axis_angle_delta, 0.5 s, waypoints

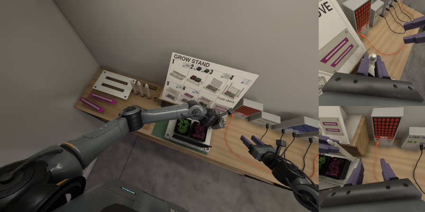R 437 -428 205, 66 24 -71, 34 -94 0, 50. L 486 -276 197, 31 -63 -71, -90 -44 0, 21. Base. Head 20 69. Camera 213 19 854, 34 12 -93, 34 -94 0

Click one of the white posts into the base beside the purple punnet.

right position: 0.0 0.0 0.0
left position: 0.0 0.0 -1.0; rotation: -0.45 -0.10 0.89 0.1; gripper: 0.0
base: 0.0 0.0 0.0
